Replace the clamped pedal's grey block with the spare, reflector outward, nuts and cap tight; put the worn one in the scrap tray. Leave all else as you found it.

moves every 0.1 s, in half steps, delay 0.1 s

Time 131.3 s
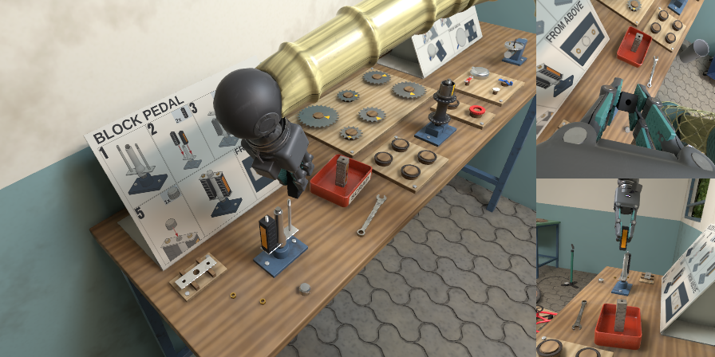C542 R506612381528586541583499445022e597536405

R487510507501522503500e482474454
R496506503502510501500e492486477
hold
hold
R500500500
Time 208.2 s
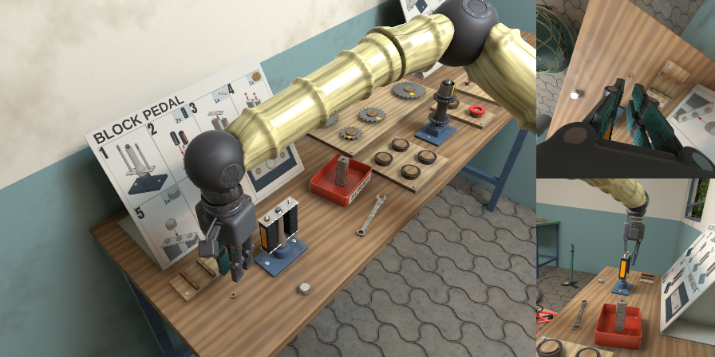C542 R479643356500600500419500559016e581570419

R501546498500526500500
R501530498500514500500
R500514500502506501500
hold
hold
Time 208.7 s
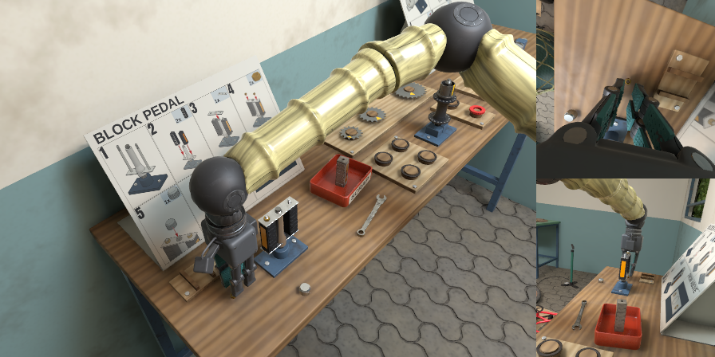C542 R479652356500600500431500572016e579573418

hold
hold
hold
R501514498500502500503
R501526498
R501530498
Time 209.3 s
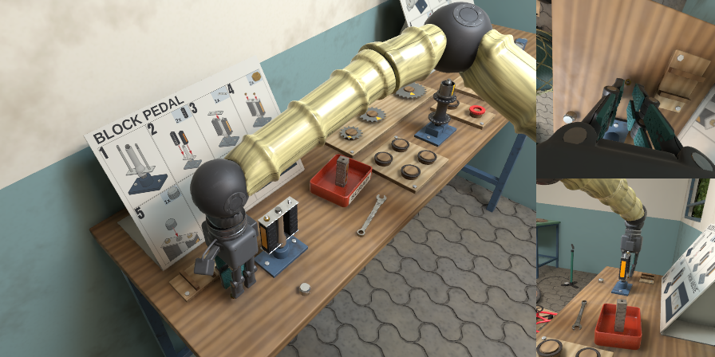C542 R479654356500600501431500573019e579573418

R501522498
R501512498
hold
hold
R500502500500500500488
hold
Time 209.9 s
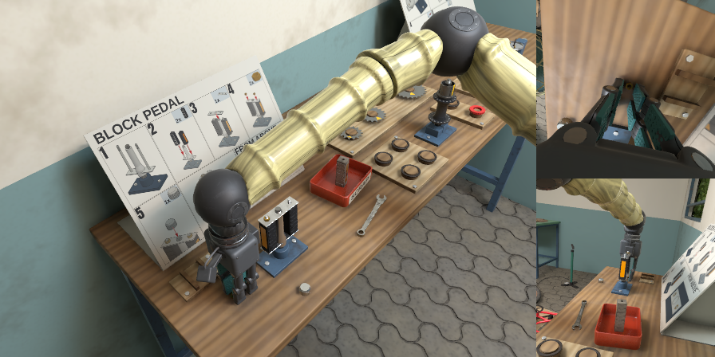C542 R479658356500600500431500573019e578575419

hold
hold
R500492500
R500478500500496500500
R500456500500482500500
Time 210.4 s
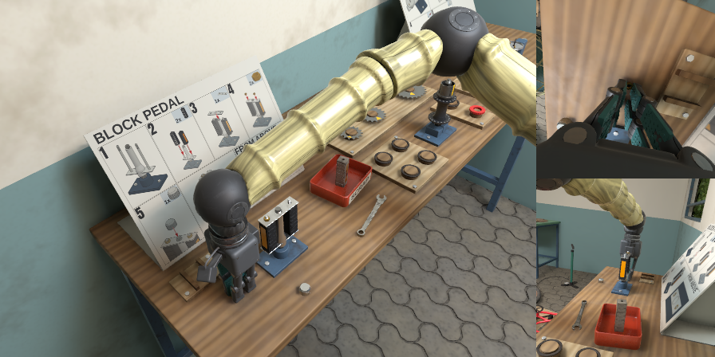C542 R479658356500600500431500573010e578575419

R502436501500464500500
R503420504500446500500
R503414506498434499500
R508416511498428499500
R512420516500424500500
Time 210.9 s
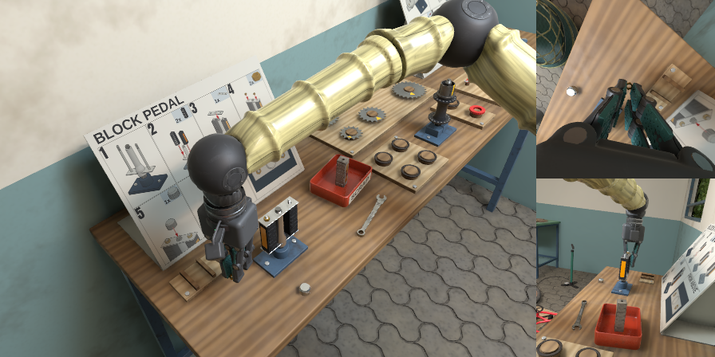C542 R480640357500600500409500542010e582570420

R518424521500420500500e523498515
R524428527501420498500e528502520
R533444539501422498500
R542462551500420500500
R549480560500422500500
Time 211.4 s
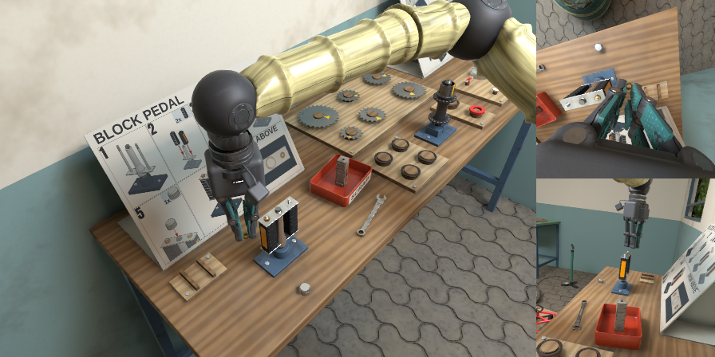C542 R486621364500600500404500471010e590570425

R551492565501426498500
R548502561501436498500
R544510552501450498500
R533514539501464498500
R518518521501478498500
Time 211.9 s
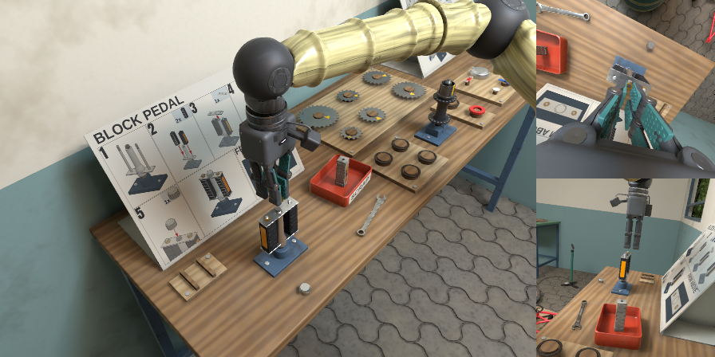C542 R498619380499600500439500420010e604576436

R508516507500488500500
R502508501500496500500
hold
hold
hold
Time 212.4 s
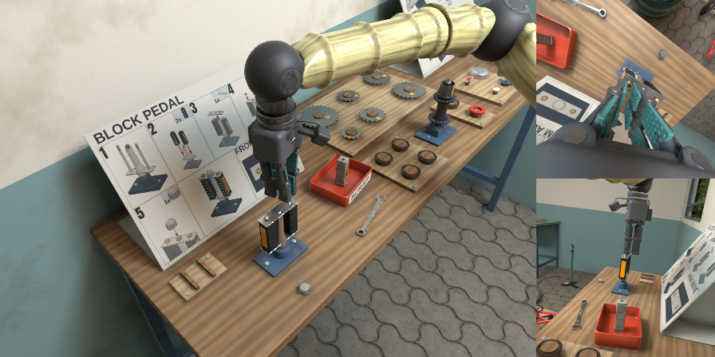C542 R501622383500600500449500414010e607578438

R499506497
R499512497
R498514499
R500510500
R501506498
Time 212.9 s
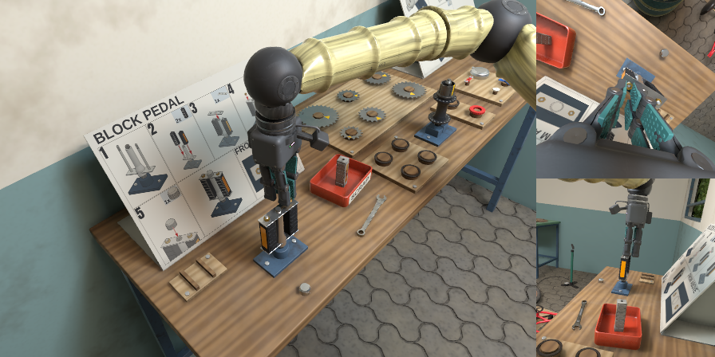C542 R501624383500600500448500414010e607579438

hold
hold
R502504501500524500496
R505504503500550500500e503502502
R509504505500576500500
R512504507500594500500
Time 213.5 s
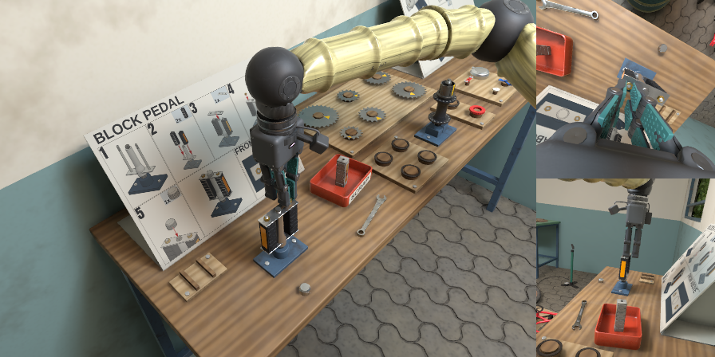C542 R501625384499600500434500425009e608579438

R514504503501604498500
R515504502501606498500
R515504497501604498500
R515502494501604498500
R514502492501604498500e513484498
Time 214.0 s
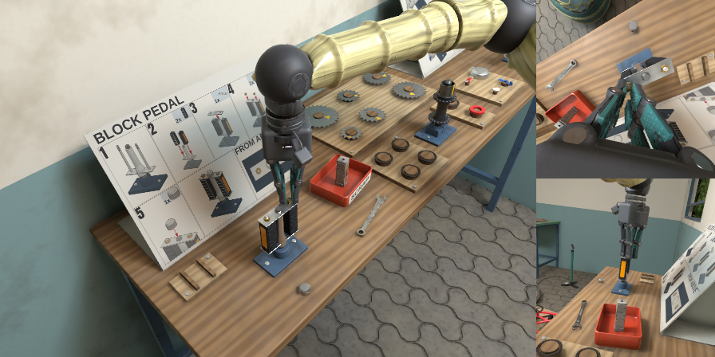C542 R505625385500600500400500507009e613574438

R513502489500604500500e509484496
R512502486500606500500
R509502484500606500500
R505502482500604500500
R504502481500604500500
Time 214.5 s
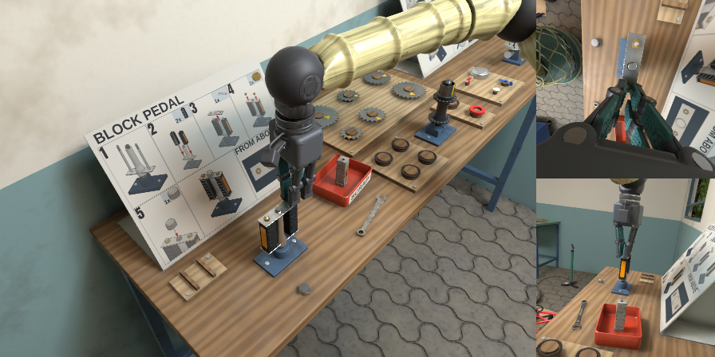C542 R508625383499600500441500581009e616568437

R499502481498604499500
R496502482498604499500
R494502483500602500500e494472483
R493502484500592500500
R492502489500574500500
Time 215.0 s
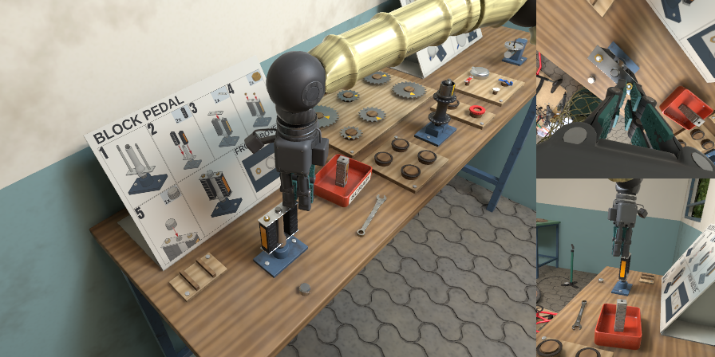C542 R509625379500600500542500591009e616559432

R495502493500546500500
R497502496500520500500
R499502497
hold
R499502497498498499510
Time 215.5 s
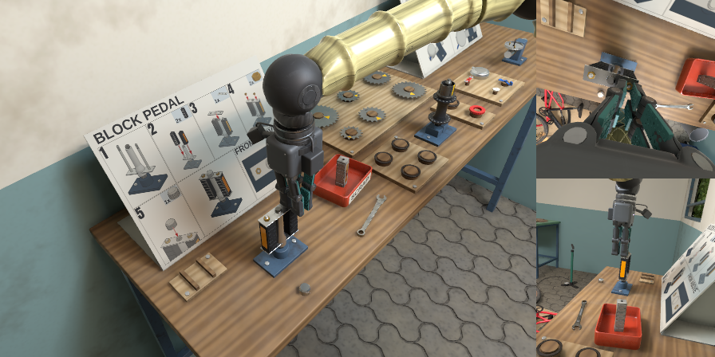C542 R508625377500600501572500569009e615556430

R500500500498484499507
R503494504500460500500
R507492508500432500500
R508494511500410500500
R504498514500400500500e503538523
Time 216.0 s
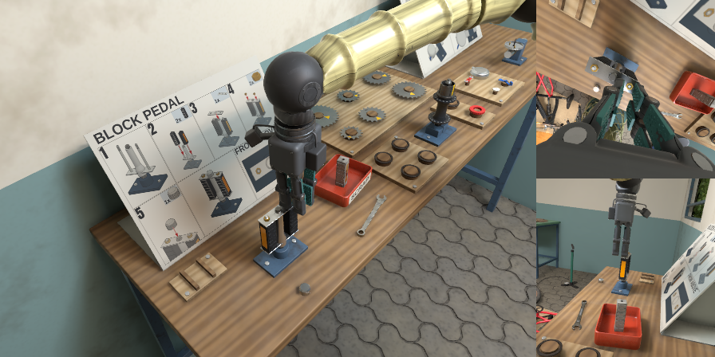C542 R508624378500600500550500586017e616558431

R500500516500396500500
R498500515498394499500
R497500514498396499500
R493500512500398500500
R491500511500400500500
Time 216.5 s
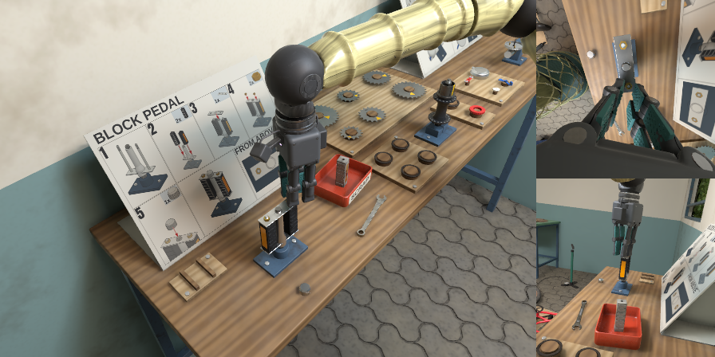C542 R508624382500600500467500594017e616567436

R490500510500400500500e489526508
R487500507500400500500e487526507
R486500504500398500500e484526505
R483500502500396500500e482524504
R483500497500396500500e480524503
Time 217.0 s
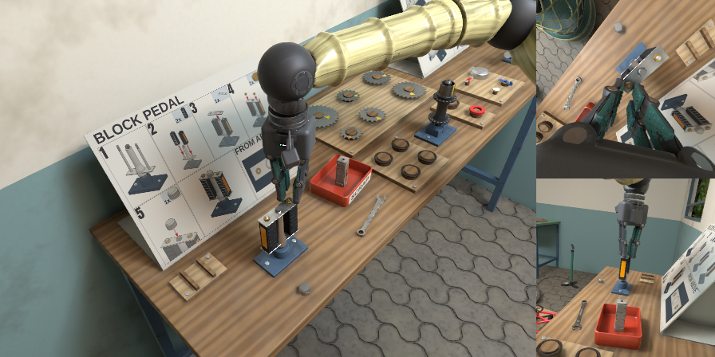C542 R505624385500600500402500520016e613574438

R484502496500396500500
R488504493500406500500
R491508492500424500500
R494506494500450500500
hold
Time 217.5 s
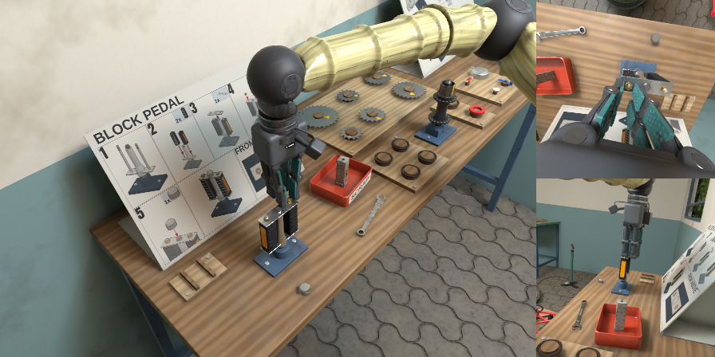C542 R502625384500600500422500438016e608579438

R500500500500496500500
hold
R499500497500500500491
R501500498500516500500
R505498503500540500500
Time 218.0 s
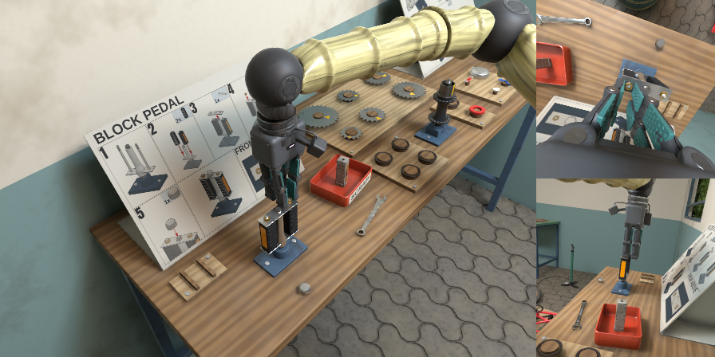C542 R501625384500600500427500431010e608579438

R510498503500568500496
R512498502502590501500
R515498502502602501500e518484501
R515498497500604500500e516486500
R516498495500604500500e515482497
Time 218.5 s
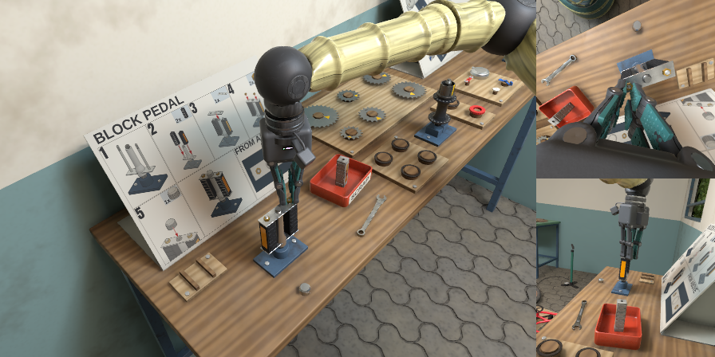C542 R504625385499600500400499499009e612576439

R514498492500602500500
R513498489498600499500
R511500488498602499500
R509498484500600500500
R507498483500602500500
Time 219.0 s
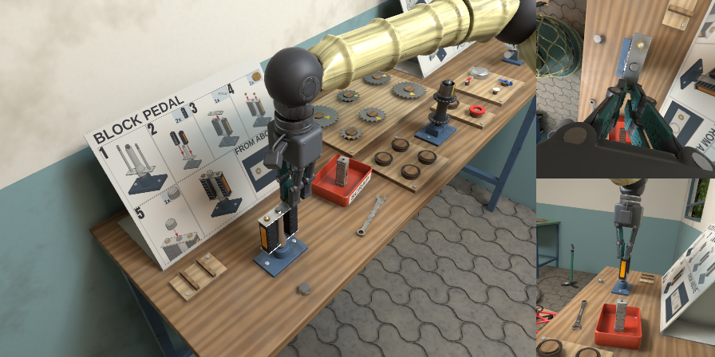C542 R508625383499600500441500581009e616570437

R504500481498602499500e500474488
R501500482498604499500e498476487
R497500480500604500500e495472484
R495500481500604500500
R493500484500592500500
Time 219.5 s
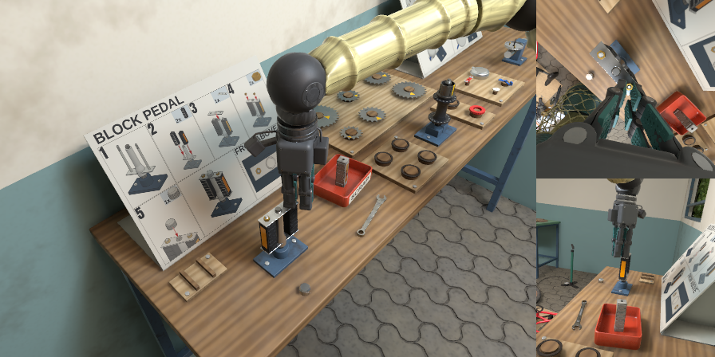C542 R509626379500600500532500595009e616562434

R493500487500574500500
R496500491500548500500
R498500495500520500500
hold
hold
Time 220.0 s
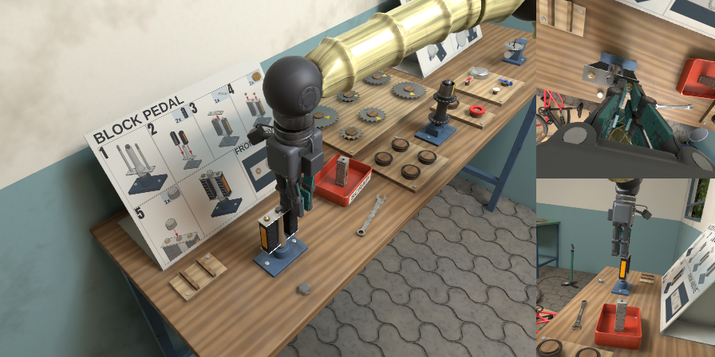C542 R508626377500600501572499569009e615556430

R503494499498474499510
R505492503498446499506
R507492508499420502500
R506496515499404502500e507538524
R504498518500398500500e501540523
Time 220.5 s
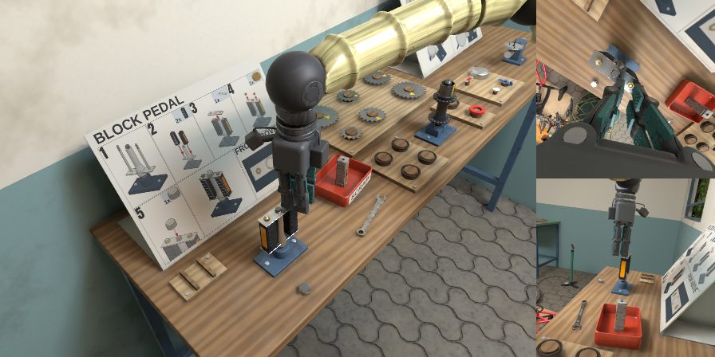C542 R509624379499600500536500593016e616559432

R500500516501394498500
R497500514500396500500
R495500513498398499500
R493500512500398500500
R490500510500398500500
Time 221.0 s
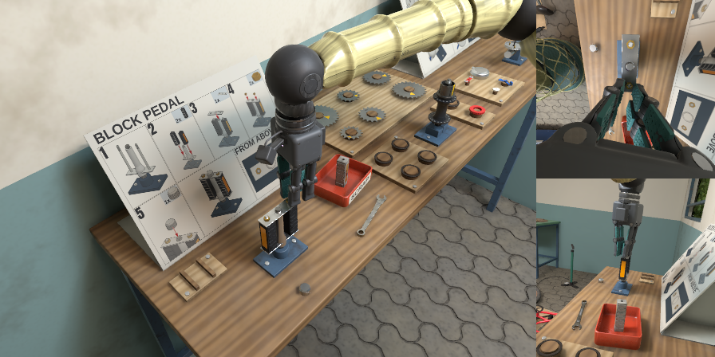C542 R508624383500600500444500583016e616568437

R486498508500400500500e487528507
R485500506500400500500e484526505
R485502503500396500500e482524504
R484500500500394500500e480522503
R485500498500396500500e481522501
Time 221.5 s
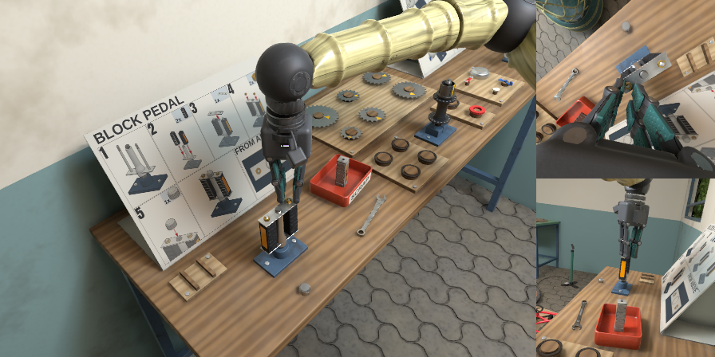C542 R505624385500600500400500503016e612575438

R484502496500398500500e484518500
R488504493500412500500e484516500
R491506492500434500500e487512499
R496504495500464500500e493508501
hold
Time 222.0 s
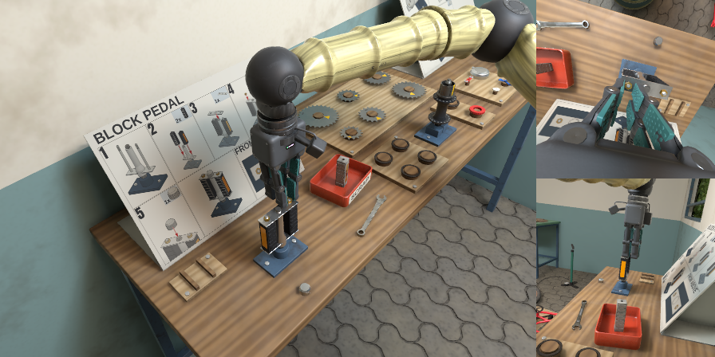C542 R501625384500600500427500432016e608579438

hold
hold
R503500499502524501491
R508500502502552501500
R511498504500578500500
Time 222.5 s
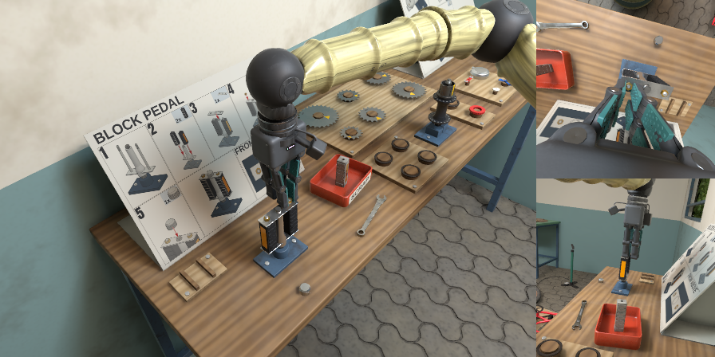C542 R502625384500600500420500440010e608579439

R514498503500596500500
R516498500500604500500
R515498497500604500496e514486499
R516498493500604500500
R515498490500602500500
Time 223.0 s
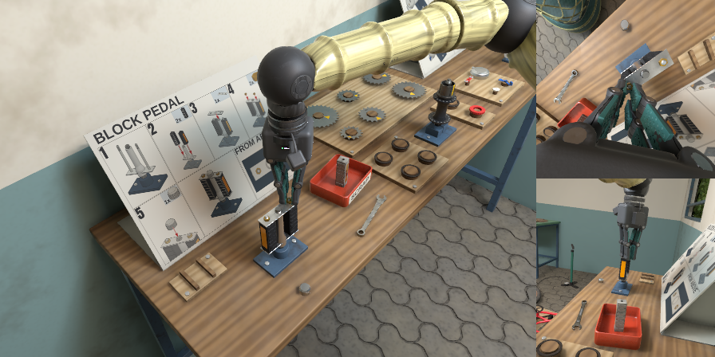C542 R506625385500600500403499525009e613575439

R513498489500602500500
R511500485498600499500
R509500484498600499500
R505500482498602499500e501476489
R502500480500604500500e498476487
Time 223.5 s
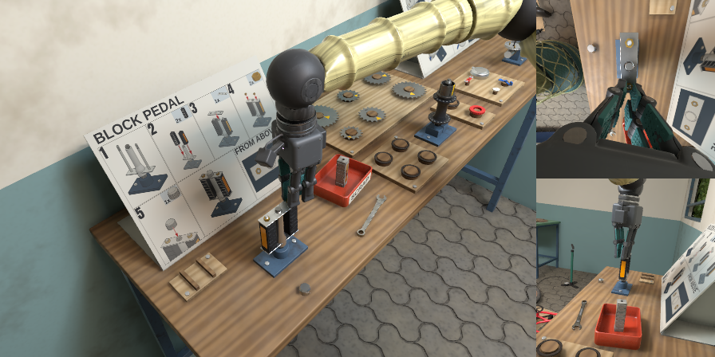C542 R509626382500600500464500593009e616568437

R499500481500602500500
R496500482500602500500
R494500483500602500500
R493500484500588500500
R494500490500564500500
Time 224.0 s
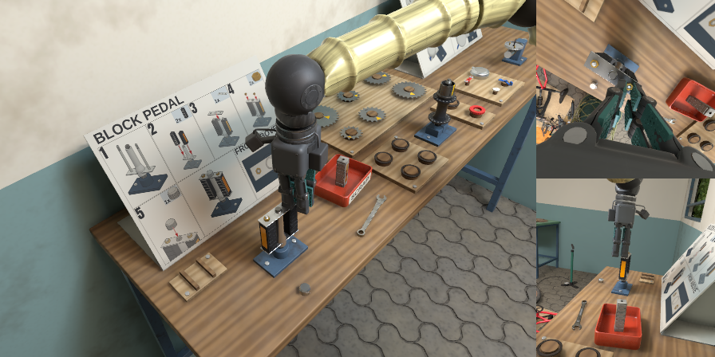C542 R508626378500600501555499584009e615560432

R497500494499536502500
hold
hold
hold
R503494499498474499510
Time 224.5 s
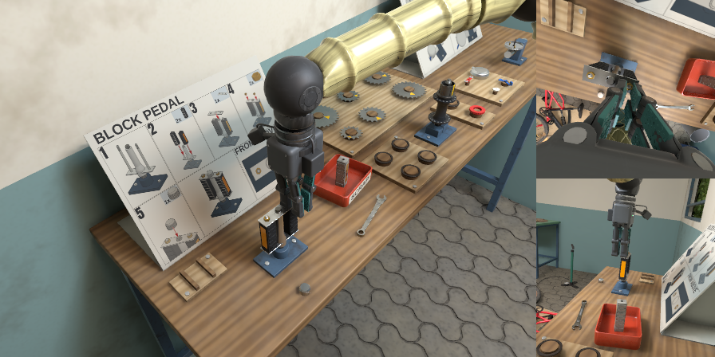C542 R508626377499600500572500569009e615557430

R505492503498446499506e501522514
R507490508500420500500e504530518
R506496515500404500500e503534520
R503498515500398500500e501534519
R498500515500396500500e500532516
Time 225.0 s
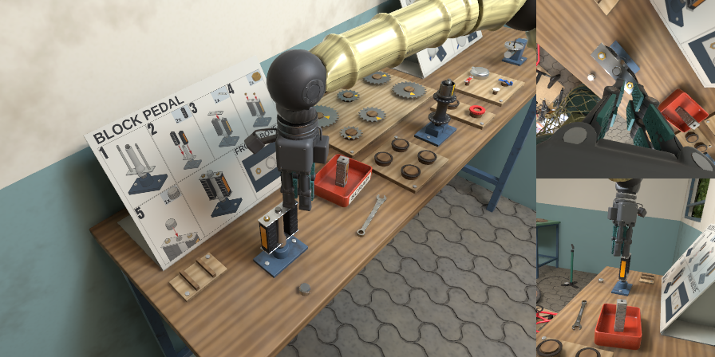C542 R509624380500600500517500599016e616562434

R498500515500396500500e497532514
R495500513500398500500
R492498514500398500500
R490500510500400500500
R487500507500398500500
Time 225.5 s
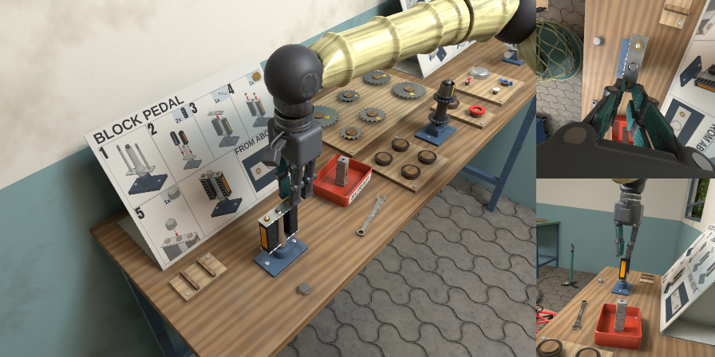C542 R508624384500600500430500571016e615570438

R485500506501398498500e484526505
R484500505500396500500
R484502500500396500500
R486500497500396500500
R485500494500398500500
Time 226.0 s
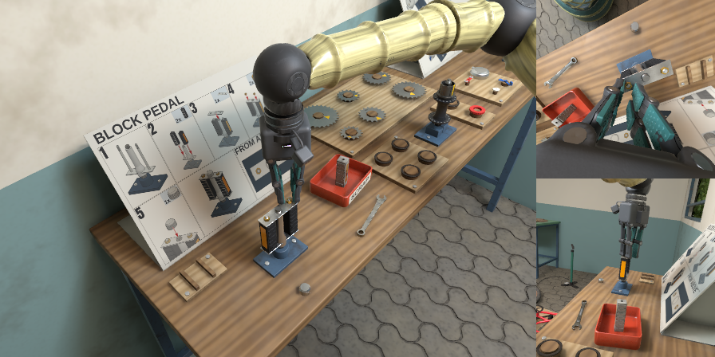C542 R504624385500600500400500493016e611576439

R488504493500414500500
R492508493500436500500e486518501
R496504495500464500500
hold
R498498499500498500500
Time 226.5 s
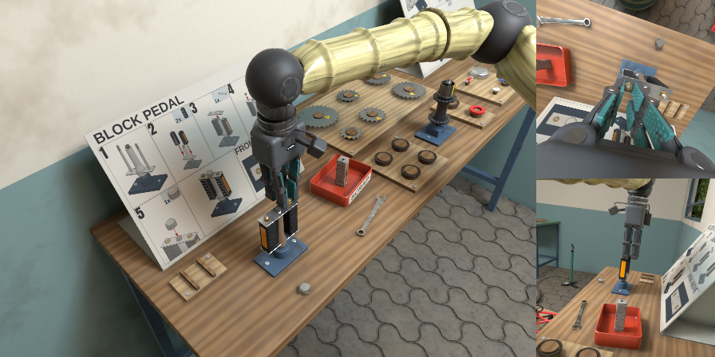C542 R501625384500600500428500431016e608580439

hold
R501500498
R503500499500504500491
R503500502500526500500
R505500503502550501500
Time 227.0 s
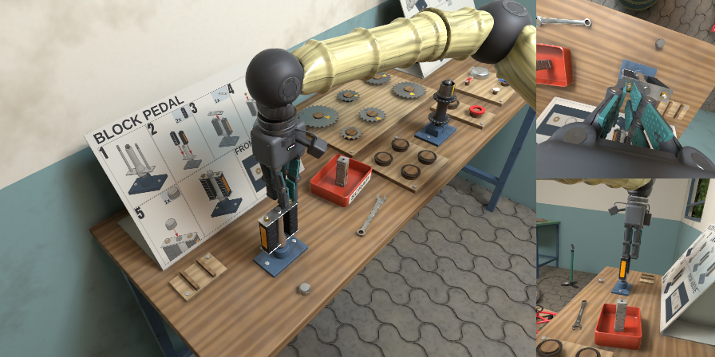C542 R502625384500600500426500433010e608580439

R510500503502576501500
R514500503500596500496
R515500502500604500500e518486501
R515500497501604498500
R515500494501604498500
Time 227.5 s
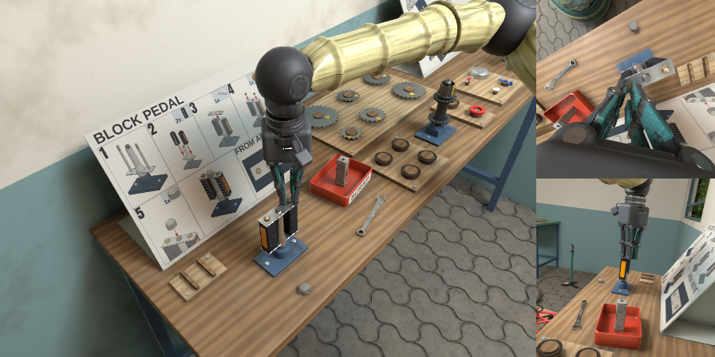C542 R505625385500600500400500506009e612576439

R514500492500602500500
R513500489500602500500
R511500488500600500500e507482495
R509500484500600500500
R507500483498602499500
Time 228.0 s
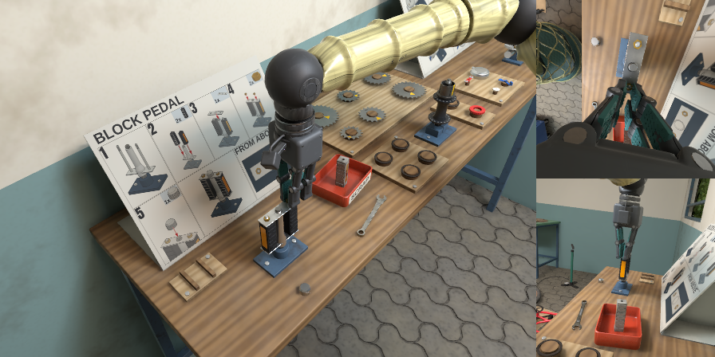C542 R508626383499600501439499579009e615570438

R504500481498604499500
R501500482498604499500
R497500480500604500500
R496500482500602500500e494472483
R494500485500586500500
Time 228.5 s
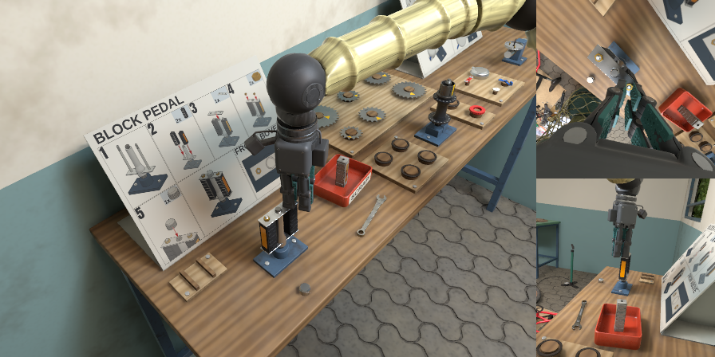C542 R509626379500600500539500592009e616562434

R495500488498566499500
R498500492498536499500
R500500496
hold
hold
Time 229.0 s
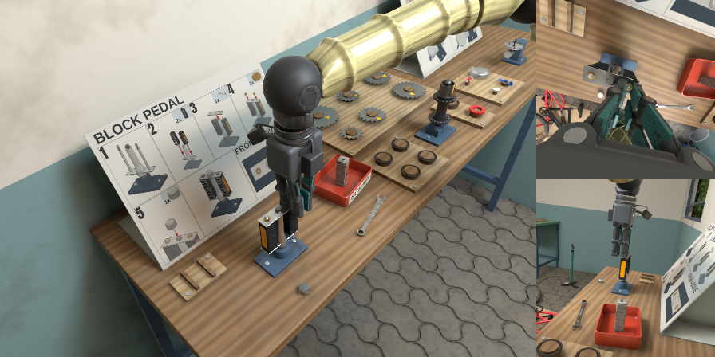C542 R508626378500600500572500569009e615558431

R504496500500474500510
R505492503500446500506
R507492508500420500500
R506496515498404499500
R503498515498396499500e502540522
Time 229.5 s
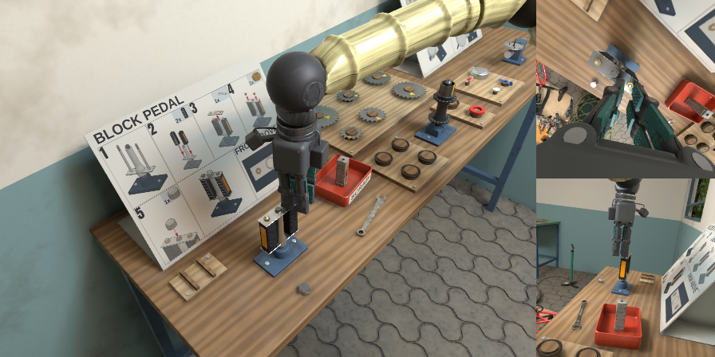C542 R509625379499600500536500593016e616560433

R500500516500396500500
R497500514500396500500
R495500513500398500500
R493500512500398500500
R490500510500400500500
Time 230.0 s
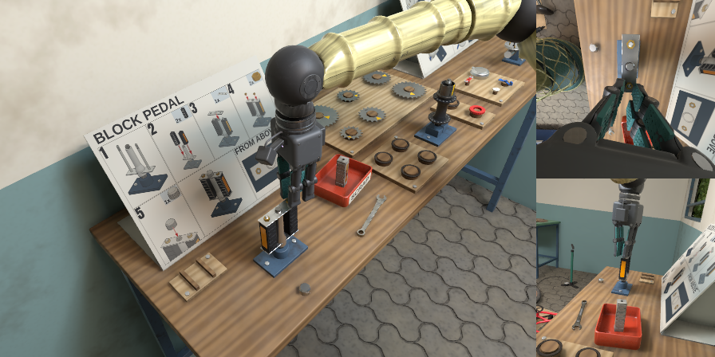C542 R508624383500600500444500583016e616569437

R486500508500400500500e485526506
R485500506500398500500e483530506
R484500505500396500500
R486500501500396500500
R484500496500396500500
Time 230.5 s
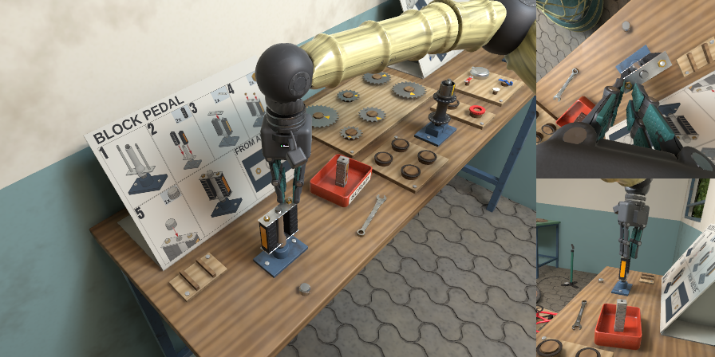C542 R504624385500600500400500503016e612576439

R485500494500398500500
R488506493500412500500
R492508493500434500500
R496504495500464500500
R499500497500488500500
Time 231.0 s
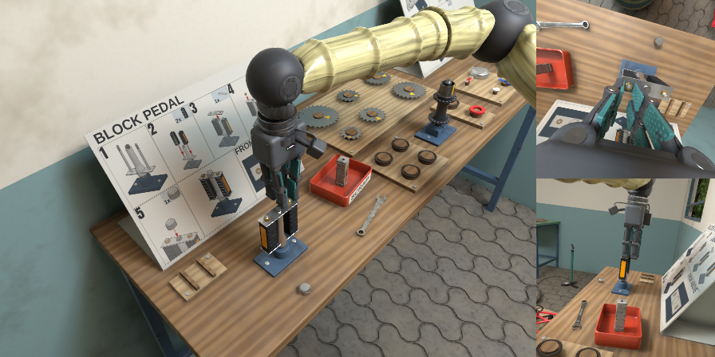C542 R501625384500600500426500432016e608579439

hold
R500500500
hold
hold
R502500501502524501491e503502502
R507500504502552501500
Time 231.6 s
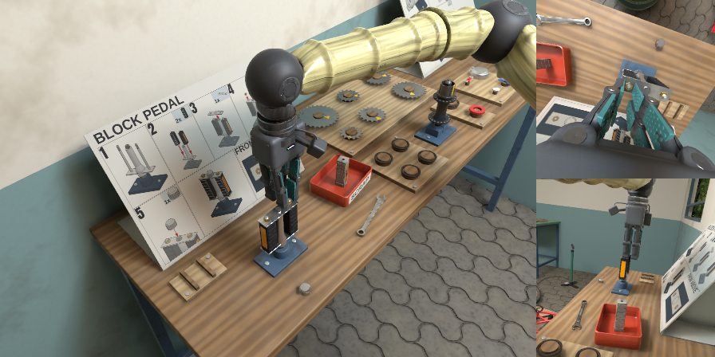C542 R501625384500600500428500431016e608580439

R511500504500578500500
R514500503500596500500
R516500500500604500500
R515500497500606500496e516484500
R515500494501604498500e513484498
